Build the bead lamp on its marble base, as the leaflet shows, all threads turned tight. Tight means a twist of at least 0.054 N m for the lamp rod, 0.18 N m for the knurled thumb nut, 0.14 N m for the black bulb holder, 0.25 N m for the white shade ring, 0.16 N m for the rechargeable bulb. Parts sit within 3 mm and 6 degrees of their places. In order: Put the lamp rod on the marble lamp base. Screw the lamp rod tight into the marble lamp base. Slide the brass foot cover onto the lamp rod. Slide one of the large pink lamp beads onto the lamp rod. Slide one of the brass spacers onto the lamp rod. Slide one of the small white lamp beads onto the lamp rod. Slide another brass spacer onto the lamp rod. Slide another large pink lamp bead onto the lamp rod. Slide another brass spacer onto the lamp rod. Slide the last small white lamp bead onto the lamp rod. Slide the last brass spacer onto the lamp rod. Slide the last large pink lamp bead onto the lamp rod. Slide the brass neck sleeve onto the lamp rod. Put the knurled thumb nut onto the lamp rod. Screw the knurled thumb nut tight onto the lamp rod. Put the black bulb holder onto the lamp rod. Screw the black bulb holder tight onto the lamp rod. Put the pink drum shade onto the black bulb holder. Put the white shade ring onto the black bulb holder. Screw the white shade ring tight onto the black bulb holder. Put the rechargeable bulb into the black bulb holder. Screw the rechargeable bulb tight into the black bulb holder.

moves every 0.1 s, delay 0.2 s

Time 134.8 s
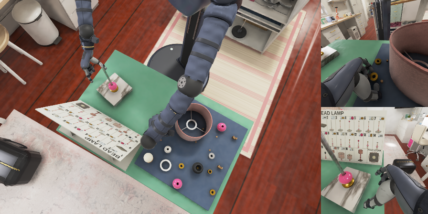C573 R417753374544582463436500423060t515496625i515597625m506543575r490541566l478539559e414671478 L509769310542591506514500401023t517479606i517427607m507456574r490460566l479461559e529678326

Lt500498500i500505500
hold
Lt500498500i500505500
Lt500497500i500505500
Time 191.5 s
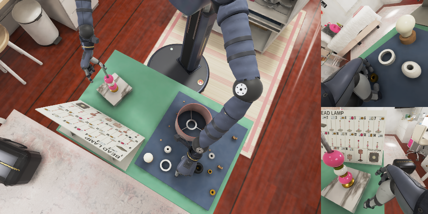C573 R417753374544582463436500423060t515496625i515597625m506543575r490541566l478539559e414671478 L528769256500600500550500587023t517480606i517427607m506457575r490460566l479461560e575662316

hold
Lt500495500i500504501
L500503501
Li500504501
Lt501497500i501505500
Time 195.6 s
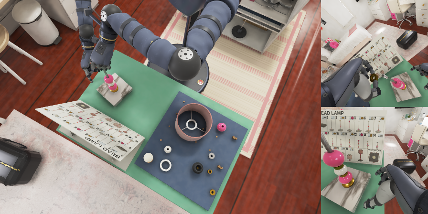C573 R417753374544582463436500423060t515496625i515597625m506543575r490541566l478539559e414672478 L443691353500600500555500584011t517471607i518436608m506455563r490457556l478458551e519633323

hold
L493502506
L486503511
L487506510
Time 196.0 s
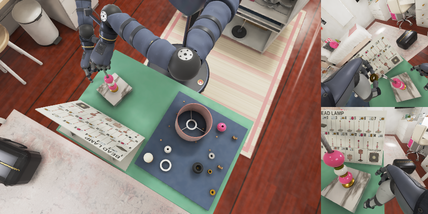C573 R417753374544582463436500423060t515496625i515597625m506543575r490541566l478539559e414671478 L443691353500600500555500584011t517471607i518436608m506455563r490457556l478458551e518633323

L492509506
L497511502
L500512500
L501513500501500502500
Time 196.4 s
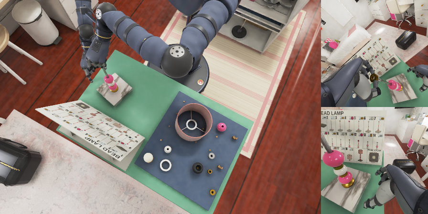C573 R417753375544582463436500423060t515496625i515597625m506543575r490541566l478539559e414671478 L438693357500600500555500584011t517471607i518436608m506455563r490457556l478458551e513635326

L500513500503500504500
L500508500505500508500
L501503499508500512500e520506488
L501501499509500514500
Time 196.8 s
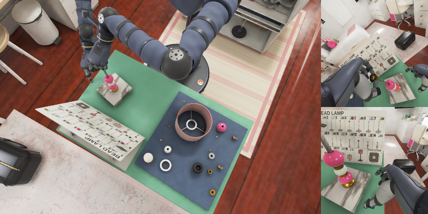C573 R417753374544582463436500423060t515496625i515597625m506543575r490541566l478539559e414671478 L438698357498600502555500584011t517471607i518436608m506455563r490457556l478458551e514638325

L501501499510500515500
L500502500510500515500
L500502500509500514500
L500505500508500513500
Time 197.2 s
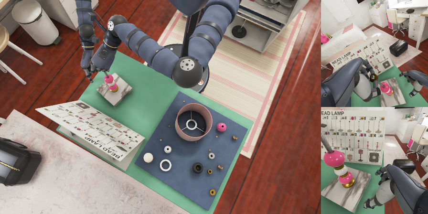C573 R417753374544582463436500423060t515496625i515597625m506543575r490541566l478539559e414671478 L438699358478597514555500584011t517472607i518436608m506455563r490457556l478458551e523643320

L500511500507500511500e517512495
L500526500505500506500
L500540500502500502500
L499548500e499524504
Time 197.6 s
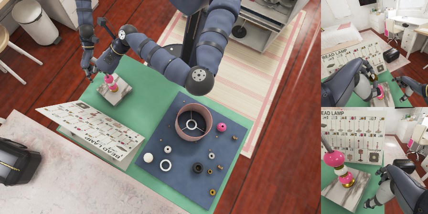C573 R417753374544582463436500423060t515496625i515597625m506543575r490541566l478539559e414671478 L437700358461588525555500584011t517472607i518436608m506455563r490457556l478458551e532649317

L500547500e498522505
L500538501e498519505
L500528500e498513504
L500518500
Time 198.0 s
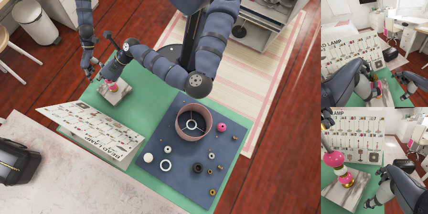C573 R417753374544582463436500423060t515496625i515597625m506543575r490541566l478539559e414671478 L437718358459587527555500584011t517472607i518436608m506455563r490457556l478458551e533659318

L500512500
L500507501
hold
L500502500
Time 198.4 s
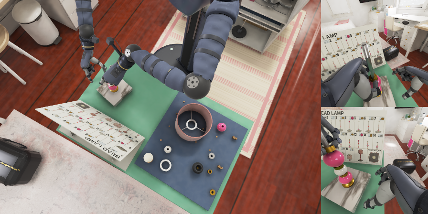C573 R417753374544582463436500423060t515496625i515597625m506543575r490541566l478539559e414671478 L437727358459587527555500584011t517472607i518436608m506455563r490457556l478458551e532664319

hold
Lt501495498i501506498
Lt500498499i500502499
Lt500501500i500499500
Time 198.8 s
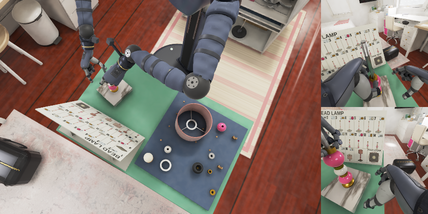C573 R417753374544582463436500423060t515496625i515597625m506543575r490541566l478539559e414671478 L437727358459587527555500584011t517472607i518436608m506455563r490457556l478458551e532664319

L500501500500499500500t500503500i500498500
Lt499504501i499497500
Lt499505501i499496500
L501499500t499506500i499492500m500501505r500502504l500502504
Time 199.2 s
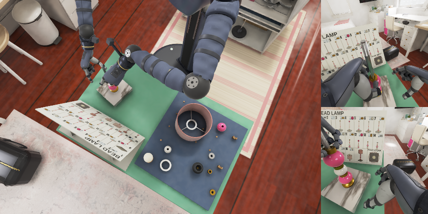C573 R417753374544582463436500423060t515496625i515597625m506543575r490541566l478539559e414671478 L437727358459587526554500584014t517473607i517434608m506455563r490457556l478458551e532664320

L507494496m500502507r500501503l500501503
L514488491t500502499m500501508r500502507l501502506
L521483486m500500506
L524479484m500500505r500500504l500500503e528481489
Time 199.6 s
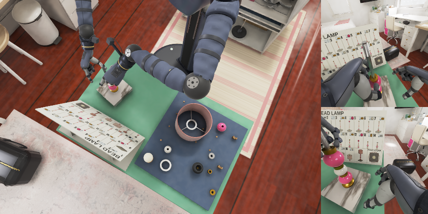C573 R417753374544582463436500423060t515496625i515597625m506543575r490541566l478539559e414671478 L438726357459587526554500584023t516479607i516427608m506456567r490458559l478460554e533664319

L521481486r500500502l500500502e525481491
L515487491r500500502l500500502
L508495496
L502499498
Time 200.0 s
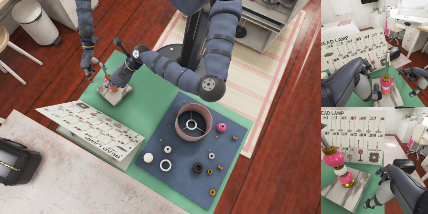C573 R417753374544582463436500423060t515496625i515597625m506543575r490541566l478539559e414671478 L448717351459587526554500584023t516480607i516426608m506457574r490459564l478461558e546656314

Lr500500501
hold
hold
Lt500502503i499497505
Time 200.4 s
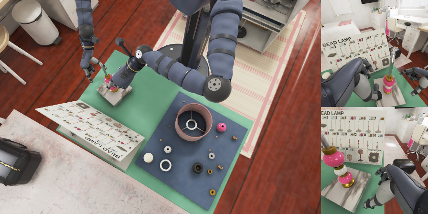C573 R417753374544582463436500423060t515496625i515597625m506543575r490541566l478539559e414671478 L449716350459587526554500584023t516480607i516426608m506457574r490459565l479461559e547656314

Lt502510513i498487514
Lt500521517i498476516
Lt499528512i500474509
Lt499522504
Lt498512499i501493499
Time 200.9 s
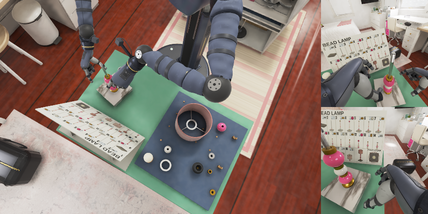C573 R417753374544582463436500423060t515496625i515597625m506543575r490541566l478539559e414671478 L449716350459587526554500584056t517500624i514401625m506457574r490459566l479461559e547656314

hold
hold
L507504493t500492501i500504501
L515508484t500483502i500512502
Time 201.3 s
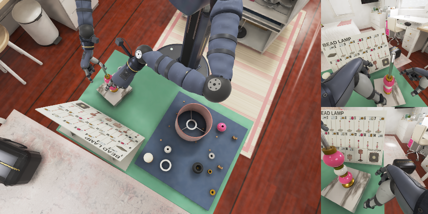C573 R417753374544582463436500423060t515496625i515597625m506543575r490541566l478539559e414671478 L449716350459587526554500584071t515511623i515394624m506457574r490459566l479461559e547656314

L525513474500501500500t500484501i500512501
L531516467t500487500i500508499e543494498
L535518462500501500500t500489499e547492500
L537518459500501501500t500493500i500508499e547493504
